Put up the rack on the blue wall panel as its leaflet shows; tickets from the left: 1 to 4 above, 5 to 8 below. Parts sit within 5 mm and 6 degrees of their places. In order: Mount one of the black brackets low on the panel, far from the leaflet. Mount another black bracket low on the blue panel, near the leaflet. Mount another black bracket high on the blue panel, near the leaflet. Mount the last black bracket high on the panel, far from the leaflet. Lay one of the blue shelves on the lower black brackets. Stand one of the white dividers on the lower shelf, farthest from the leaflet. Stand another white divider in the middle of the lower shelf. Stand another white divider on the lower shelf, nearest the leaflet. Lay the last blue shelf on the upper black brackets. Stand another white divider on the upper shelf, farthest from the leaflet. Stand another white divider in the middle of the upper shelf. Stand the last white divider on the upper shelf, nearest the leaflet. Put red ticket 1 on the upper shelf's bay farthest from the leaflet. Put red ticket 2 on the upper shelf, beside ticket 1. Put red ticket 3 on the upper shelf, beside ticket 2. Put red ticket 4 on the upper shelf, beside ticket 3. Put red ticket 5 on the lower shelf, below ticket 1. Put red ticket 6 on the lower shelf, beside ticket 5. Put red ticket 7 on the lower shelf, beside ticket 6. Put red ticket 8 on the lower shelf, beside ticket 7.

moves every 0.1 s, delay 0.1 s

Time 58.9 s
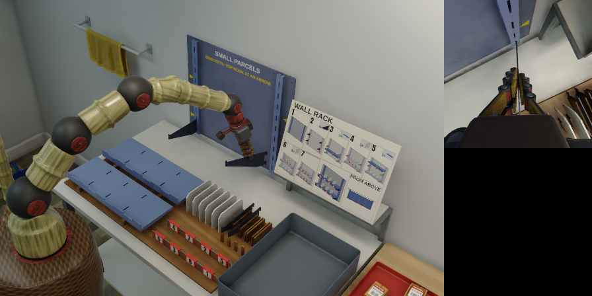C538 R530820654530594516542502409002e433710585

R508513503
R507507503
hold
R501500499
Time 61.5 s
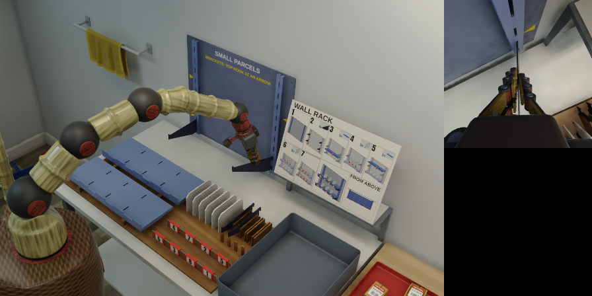C538 R537828658531593518543503410003e437720588

R507497489500481500500
R509496489500480500500
R509497489499480499500
R508497490499482499500
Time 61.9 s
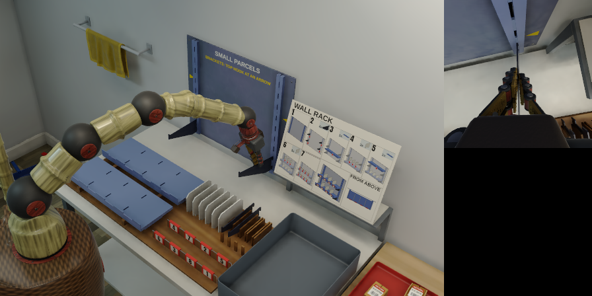C538 R540828654525594525566503425003e441721584

R504498493499489499500
hold
R499497498
hold
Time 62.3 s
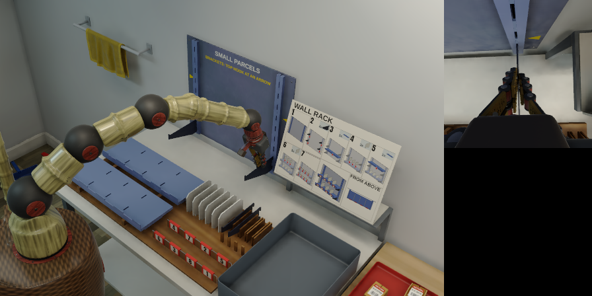C538 R542828652523594527575501434002e443723582

hold
R501498501499500500500
R502499503498500500500
R502502503
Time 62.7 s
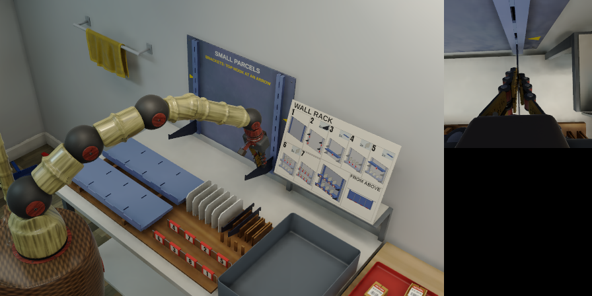C538 R543828653522594526575500434002e444723582

R500505501
R499505499500500500500
R499505499
hold
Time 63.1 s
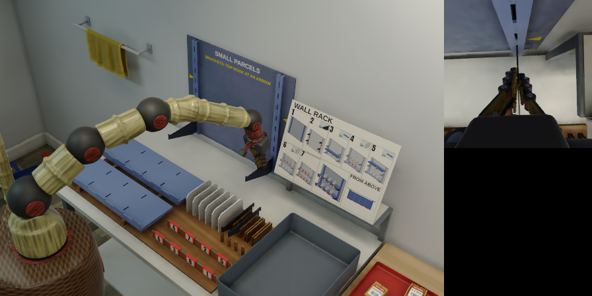C538 R543831654522594525575500434002e444726583

R499500499
hold
hold
R499500499500499500510
R499500499500499500508
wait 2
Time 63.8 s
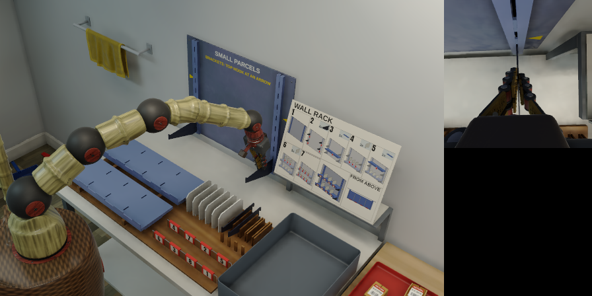C538 R543832654522594525575500434002e445727584

hold
hold
hold
R499496498
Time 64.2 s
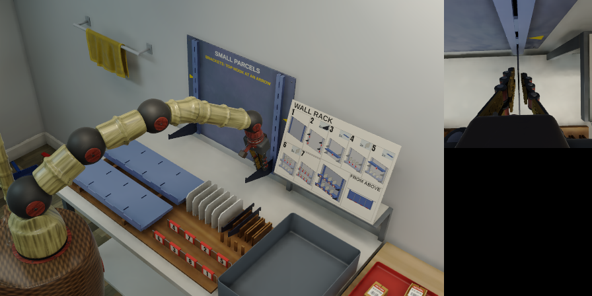C538 R543832654522594525576500434014e445728584

R499496498
hold
hold
hold
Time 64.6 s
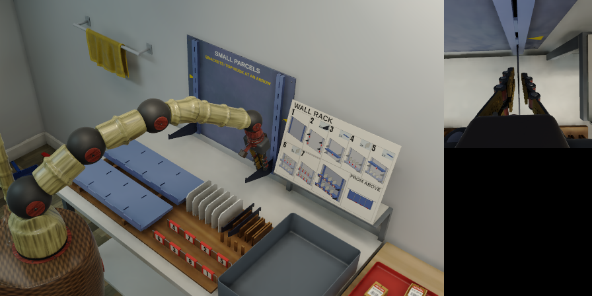C538 R543832654522594525576500434014e445728584

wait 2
R498498497
hold
R499498498
hold
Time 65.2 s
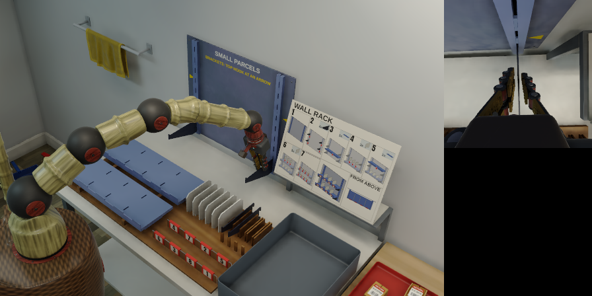C538 R543832654522594525576500434014e445727583

hold
R497487496
R494476492
R492467484
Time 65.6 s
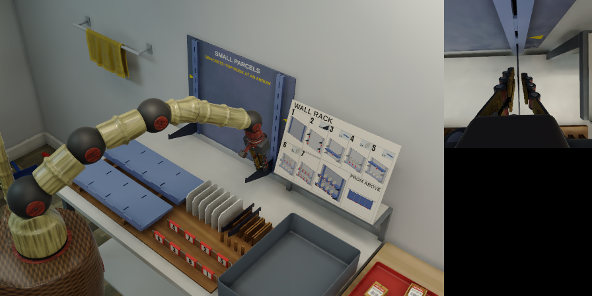C538 R543831653522594525576500435014e444726583

R488470474
R488479462
R488492453500501501500
R488500448
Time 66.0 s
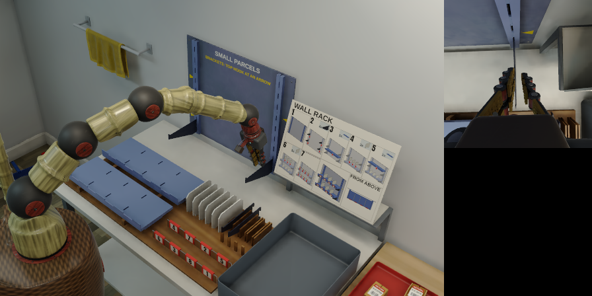C538 R539820644523594525576499435014e440712577

R488500447500500500500
R488499448
R487499448
R487500448
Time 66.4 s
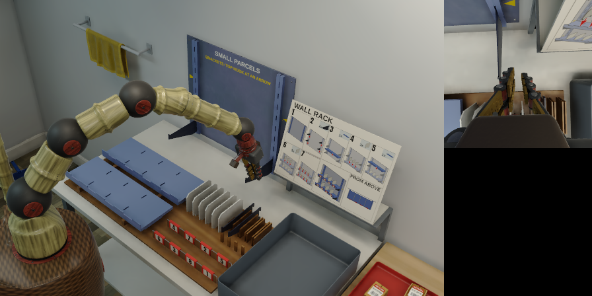C538 R534820622523594526575500434014e436701565

R487500448
R488500448
R489501449500500500500
R490508457
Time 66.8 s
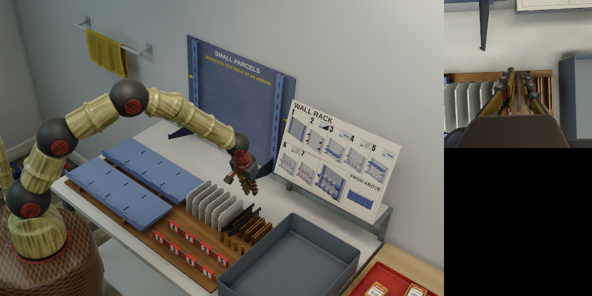C538 R529821601523594526575499434014e433694554

R491515467
R495519481
R498517492
R499510499
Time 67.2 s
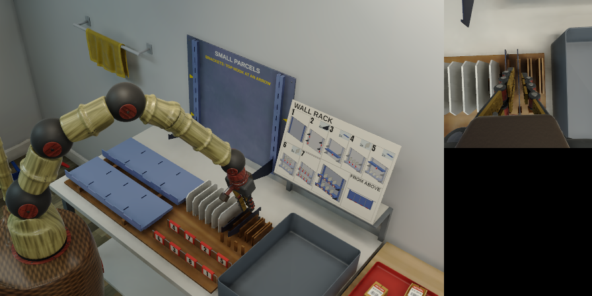C538 R526827586523594526575500434014e433693548

hold
hold
R498497499
hold
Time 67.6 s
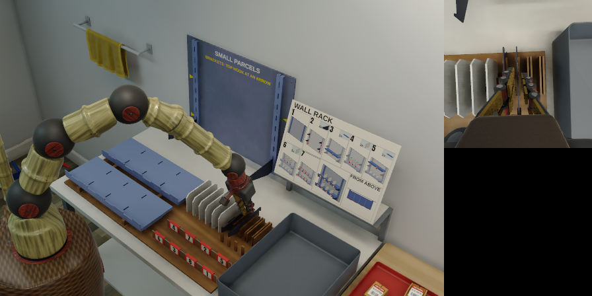C538 R526830586523594526575500434014e434695548

hold
R499499500
R499499500
R499499500
hold
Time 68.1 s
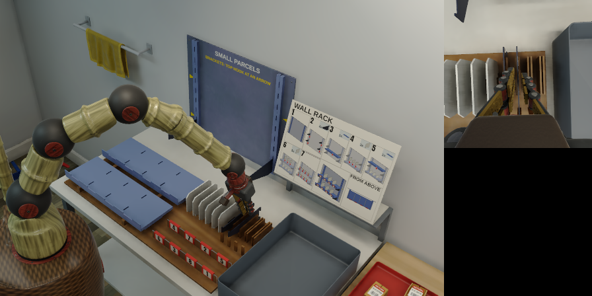C538 R526830586523594526575499434014e434695548

hold
R499506499
R499514499500501500500
R499518500
R499515500
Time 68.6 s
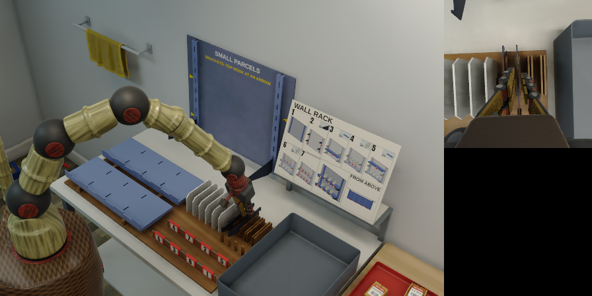C538 R526833586523594525575500434014e435697549

R498510499
R499505499
hold
R499500499
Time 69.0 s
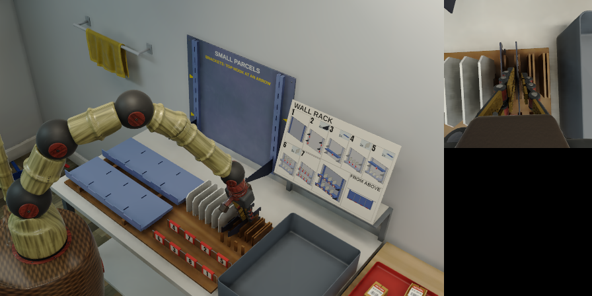C538 R526838586523594525575500434014e437700549

hold
hold
R499498500500500500486
hold
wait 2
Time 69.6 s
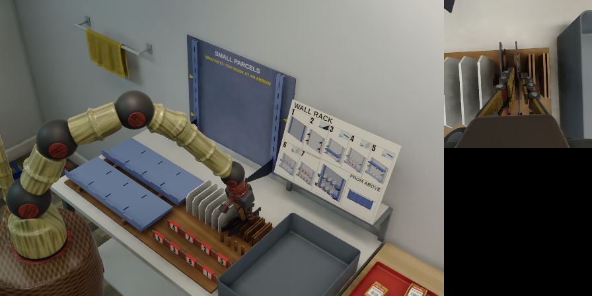C538 R526839587523594525575500434014e437700549

hold
hold
hold
hold
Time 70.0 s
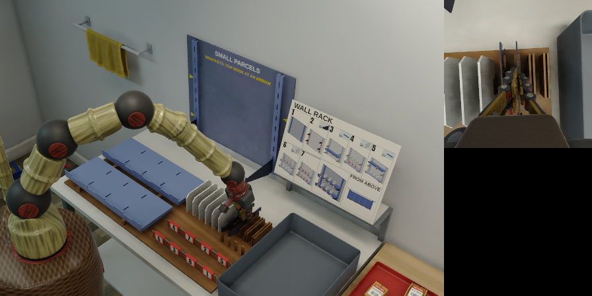C538 R526839587523594525575500434003e437700549

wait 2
R499487499
R499474499
R500459499
R499452499
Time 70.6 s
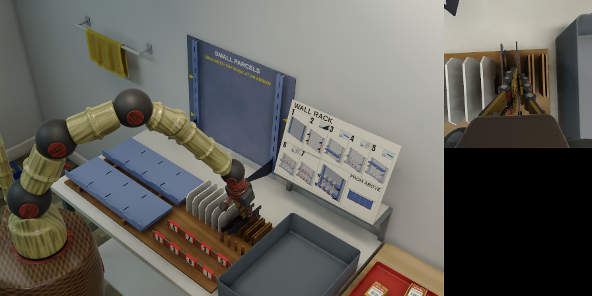C538 R526834587523594525575500434002e435697549

R499448500
R499449502
R499452509500501500500
R499455518501504500500
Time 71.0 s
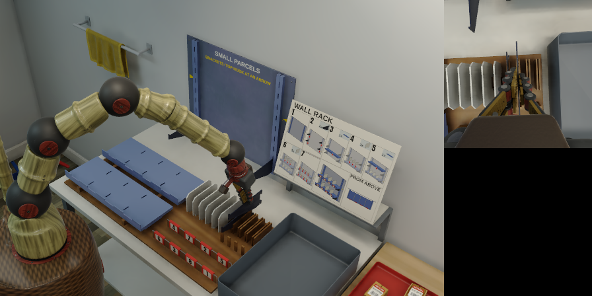C538 R525814587523594525575499434002e428687547

R497463532501507500500
R495470543500508500500
R494475548500509500500
R494475549501510500500
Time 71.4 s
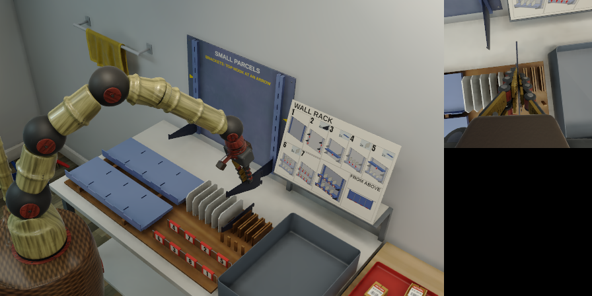C538 R525799599525594523569500427002e422681551

R494476547501510501500
R494474547501509500500
R494475547501509500500
R494475547502509500500
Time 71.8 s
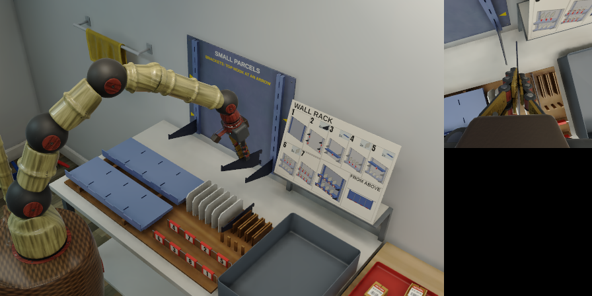C538 R522790619528594520558500418002e418681560

R496476546502509500500
R499477545501509500500
R505483539501507500500
R512489531501504500500
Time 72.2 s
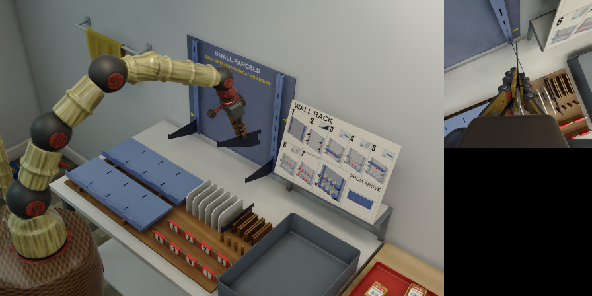C538 R521780640530594517546501411002e418683570

R519494523501502500500
R522497518
R521499515
R517499511
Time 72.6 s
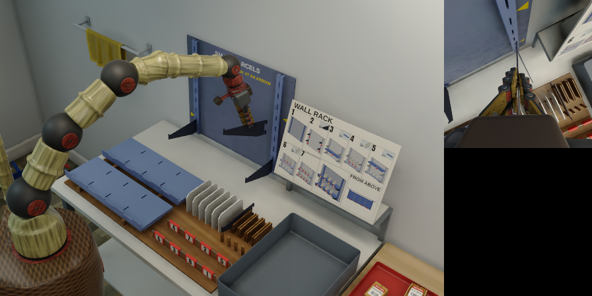C538 R528778651530594516542502409002e424693578

R509498506
hold
hold
hold
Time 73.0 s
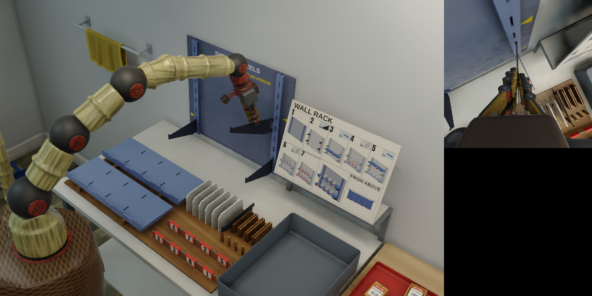C538 R533779655530594516542502409002e428698581

hold
hold
R500498498
R500497497
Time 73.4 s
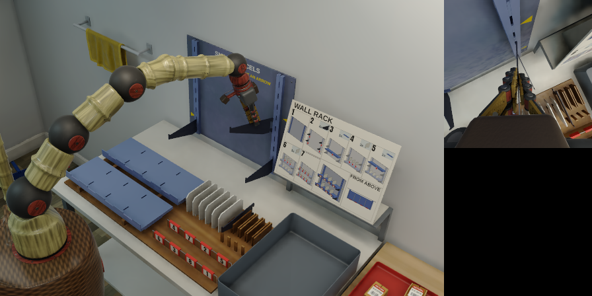C538 R533779655531594516542502409002e428698581

R500497497
hold
hold
R502498501
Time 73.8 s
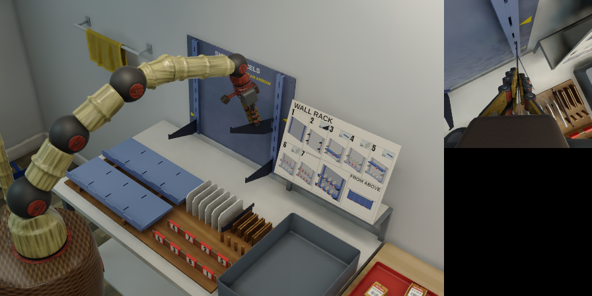C538 R534778655531594516542502409002e428698581

R505498503
R507498504500501499500
R506498503
R504497502
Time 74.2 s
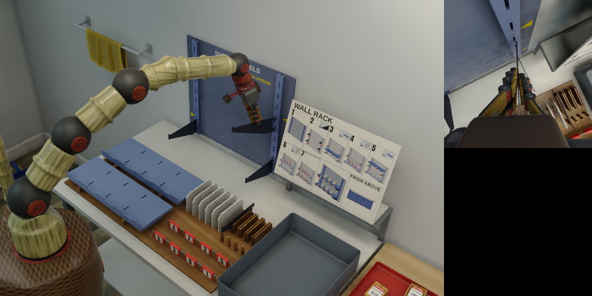C538 R536779656531594516542502409002e430701582

R502497501
R501497501501500499500
R500498501
R499498501502499499500
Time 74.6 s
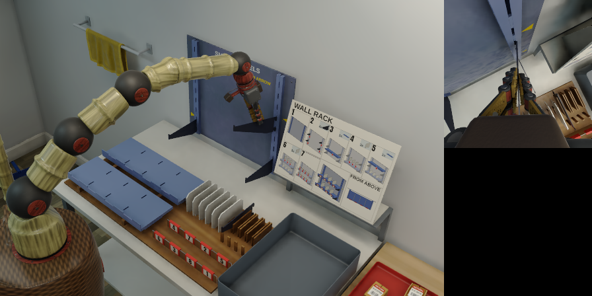C538 R537779657531594515541502409002e431703583

R499498502
R499498502
R500498501502498500500
R502497496501492500500
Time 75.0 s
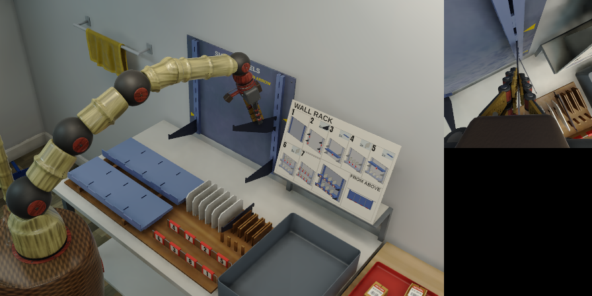C538 R536779658531594517541502409002e431703583

R505497491501485500500
R508497489501481500500
R509497489500480499500
R510497490499480499500
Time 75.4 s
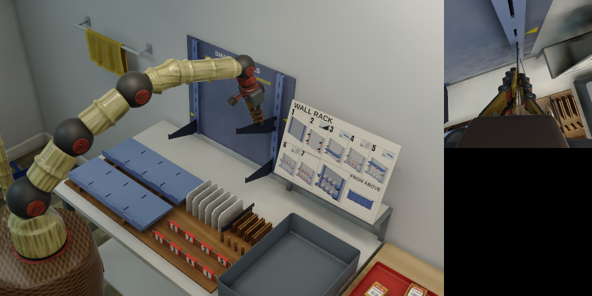C538 R538779655527594522557503418003e433703580

R509497490499482498500
R505498493499489499500
hold
hold
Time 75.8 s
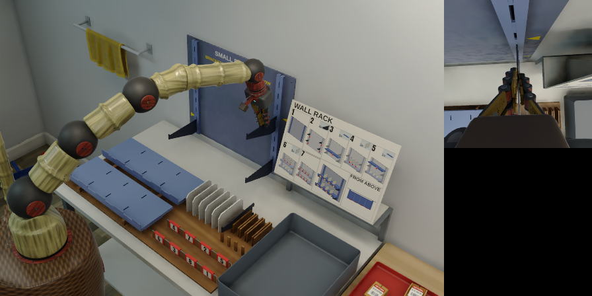C538 R542779653522594527575501434002e437705578

R498497497
hold
R501498500499500500500
R502499503498500500500
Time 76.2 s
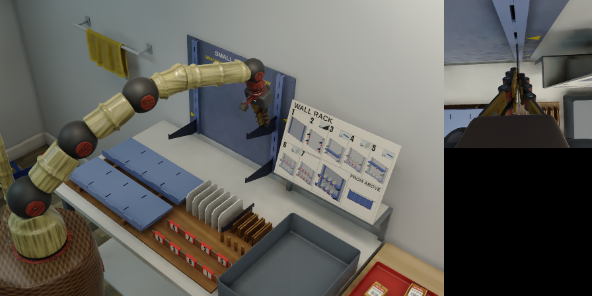C538 R542778652522594526575501434002e437705578

R502503503
R500506500
R499505499
R499505499
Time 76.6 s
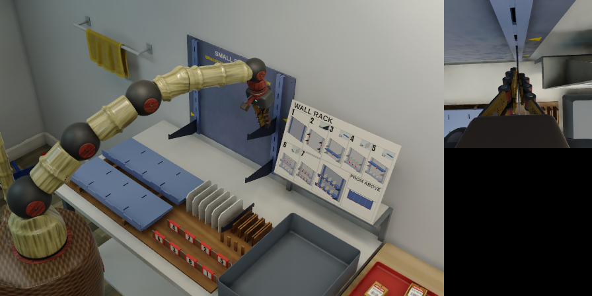C538 R543780653522594524575500434003e439709580

R499504499
hold
hold
R499500499500500500510
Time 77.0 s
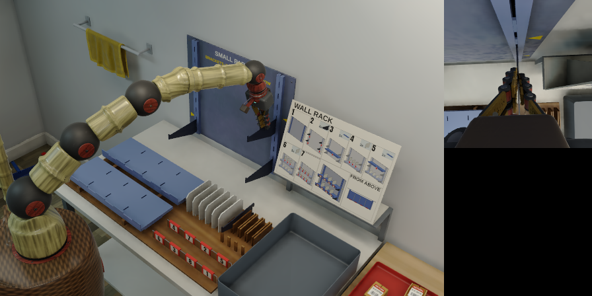C538 R543782653522594524575500434002e439709580

R499500499500500500508
hold
hold
hold
hold
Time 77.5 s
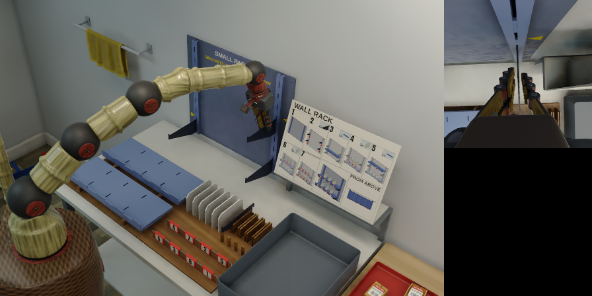C538 R543783654522594524575500434014e439710580

hold
hold
R499498498
hold
hold
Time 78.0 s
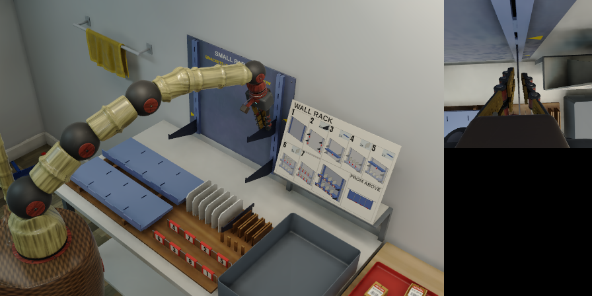C538 R543782654522594524575500434014e439709580

hold
hold
R497497497
hold
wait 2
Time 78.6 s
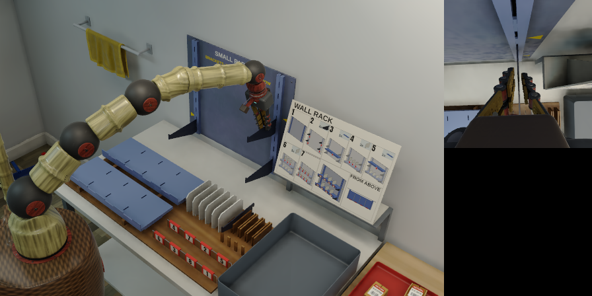C538 R543782653522594524575499434014e438708580

hold
R497487496
R493476492
R486467484
R478470475
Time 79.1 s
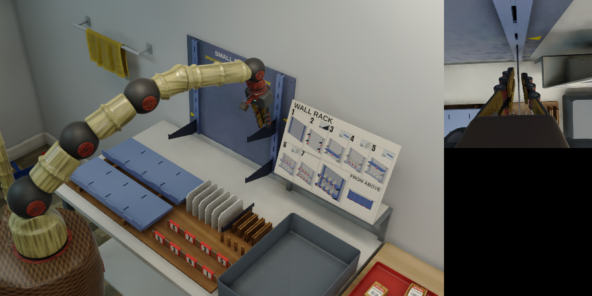C538 R542778653522594524575499434014e437705578

R471480466
R466494460
R464502457
R464504458
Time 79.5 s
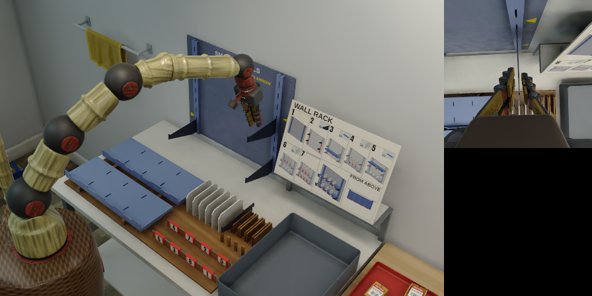C538 R531770640523594525575499434014e425688569

R469511458500500501500
R476521458
R487532461
R496540465
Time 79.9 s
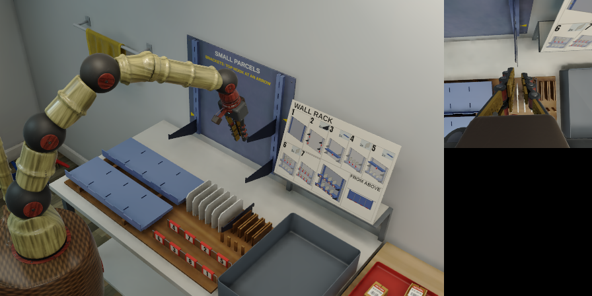C538 R518776623523594525575500434014e414677558

R501544468500500500500
R502545469
R501544469
R501543469
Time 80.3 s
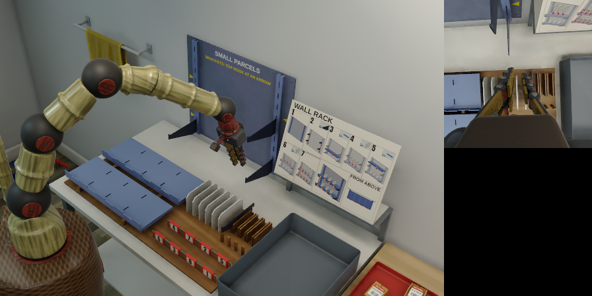C538 R518794609523594526575500434014e417679554

R502543469
R501544470
R501544474
R501541480500500499500
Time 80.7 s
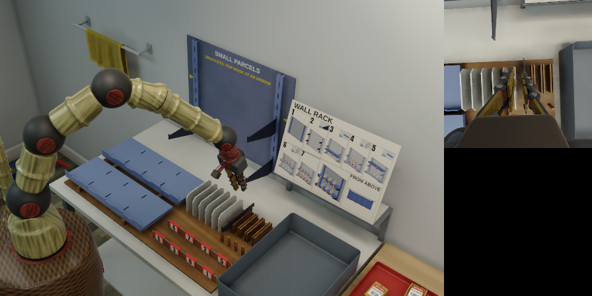C538 R519813597522594526575500434014e424685551

R500533488
R499523495
R499511498
R499503499
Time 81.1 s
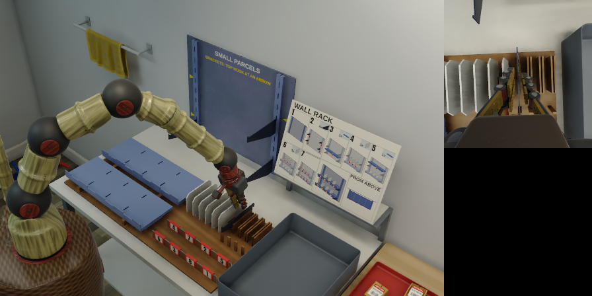C538 R519828592523594526575500434014e430692550

hold
hold
hold
hold
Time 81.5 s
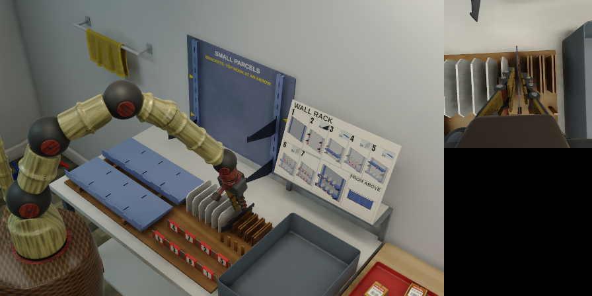C538 R519830592523594526575500434014e430693551

R499499500
R500499501
hold
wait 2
R499506499
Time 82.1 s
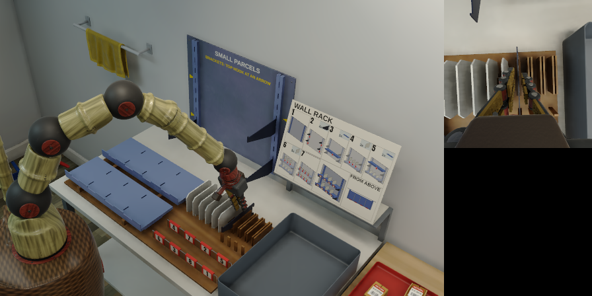C538 R520830592523594525575500434014e430693551

R499514499
R499518499
R500514499
R499509499
